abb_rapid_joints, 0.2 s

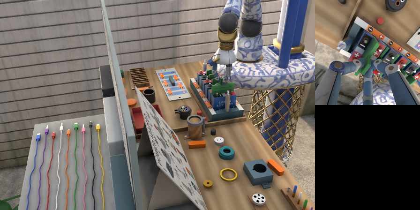R joints -53 19 0 103 -1 57 141, 329 350 154, 3 0 -100, 5 -100 0, 2, tips 0 -12 145, 3 5 144, -6 5 143. Torso joints 532. Base. Camera 785 1513 838, -12 -83 -54, -98 18 -5
MoveAbsJ [-53.3,19.2,-0.1,103.3,-1.4,56.7,140.9], vmax, fine, tool0;
g_MoveTo 1.9;
Set_thumb [0.0,-12.3,144.6];
Set_index [3.4,5.4,144.4];
Set_middle [-6.0,5.5,142.8];
Set_torso [532.1];
Set_base [0.0,0.0,0.0];

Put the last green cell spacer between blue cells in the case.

MoveAbsJ [-53.3,20.3,-0.1,104.6,-1.4,54.1,141.0], vmax, fine, tool0;
g_MoveTo 42.6;
Set_thumb [0.0,20.4,119.9];
Set_index [-31.4,-17.8,102.4];
Set_middle [27.6,-15.8,106.0];
Set_base [-0.1,-0.1,0.0];
